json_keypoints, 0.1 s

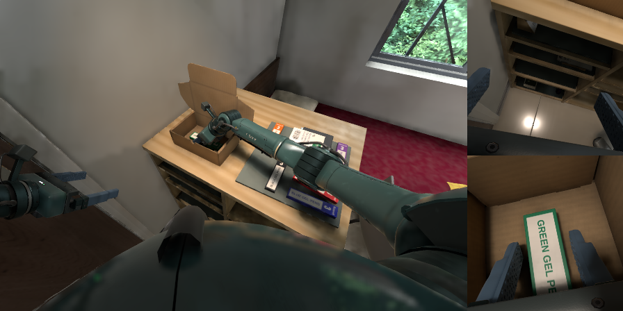R 656 8 22, 48 52 -71, 74 -68 0, 50. L 409 279 144, 56 -43 -71, -61 -79 0, 110. Base. Head -12 50. Camera 105 -16 541, 63 -13 -77, -21 -98 0
{"right": {"points": [598.6, -54.1, 107.3, 630.0, 31.7, 22.0, 681.6, -15.5, 22.2]}, "left": {"points": [341.9, 330.6, 228.6, 368.9, 227.2, 143.8, 448.7, 329.8, 143.7]}, "base": [0.0, 0.0, 0.000], "head": [-0.208, 0.874]}

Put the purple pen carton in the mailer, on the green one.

{"right": {"points": [597.6, -53.8, 122.3, 629.0, 32.0, 37.0, 680.7, -15.3, 37.2]}, "left": {"points": [341.6, 330.7, 228.6, 368.6, 227.1, 143.9, 448.5, 329.7, 143.7]}, "base": [-0.1, 0.1, 0.000]}
